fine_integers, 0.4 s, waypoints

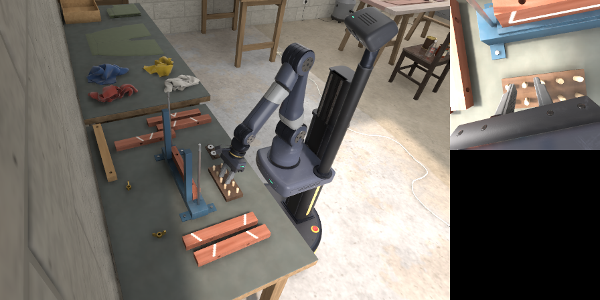R 412 67 840, 33 5 -94, 16 -99 0, 36. Base. Camera 841 846 1789, -35 -66 -67, -91 41 7
41217,6715,83970,-30602,-2454,-5317,3573,0,0,0

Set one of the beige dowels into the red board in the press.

40895,7176,80128,-30479,-3191,-5368,3573,8,-9,2
